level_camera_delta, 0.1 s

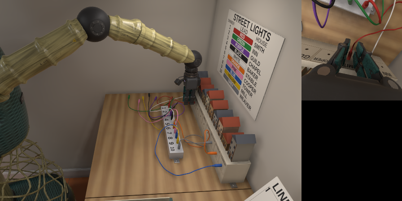R 207 630 954, 2 100 1, -7 -1 100, 20. Base. Camera 718, 1 55 83, 100 -1 0

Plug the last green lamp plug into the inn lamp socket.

R490466500500499500500 B500500500
